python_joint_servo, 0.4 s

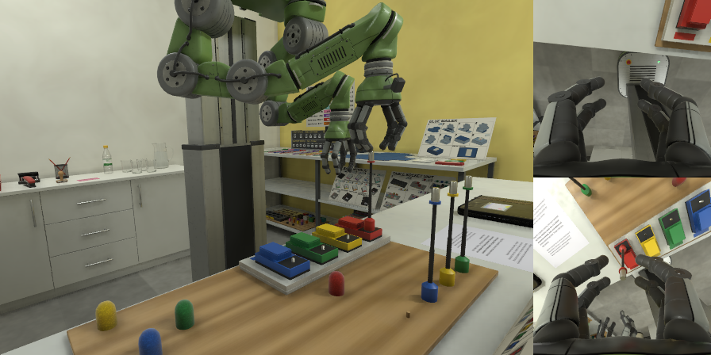R joints -31 -24 93 46 115 154 -88, 418 9 1007, 0 0 -100, -58 -81 0, 37, tips 19 -26 146, 18 27 147, -18 27 146, -18 -27 147. L joints -8 -68 54 122 54 -140 149, 221 180 916, 0 0 -100, -4 -100 0, 49, tips 18 33 147, 18 -32 147, -18 -32 147, -18 32 147. Torso joints 752. Base. Camera 727 -676 1057, -68 71 -17, 72 69 -3
right.servo_j([-0.547, -0.411, 1.630, 0.796, 2.002, 2.691, -1.540])
right.gripper.move(0.037)
right.move_thumb(0.019, -0.026, 0.146)
right.move_index(0.018, 0.027, 0.147)
right.move_middle(-0.018, 0.027, 0.146)
right.move_ring(-0.018, -0.027, 0.147)
left.servo_j([-0.132, -1.180, 0.945, 2.137, 0.937, -2.442, 2.605])
left.gripper.move(0.049)
left.move_thumb(0.018, 0.033, 0.147)
left.move_index(0.018, -0.032, 0.147)
left.move_middle(-0.018, -0.032, 0.147)
left.move_ring(-0.018, 0.032, 0.147)
torso.move(0.752)
base.move(0.000, 0.000, 0.000)

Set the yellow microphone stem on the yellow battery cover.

right.servo_j([-0.529, -0.380, 1.624, 0.782, 1.972, 2.724, -1.613])
right.gripper.move(0.036)
right.move_index(0.018, 0.025, 0.147)
right.move_middle(-0.018, 0.026, 0.146)
right.move_ring(-0.018, -0.025, 0.147)
left.servo_j([-0.132, -1.181, 0.949, 2.137, 0.942, -2.448, 2.609])
left.gripper.move(0.050)
torso.move(0.751)
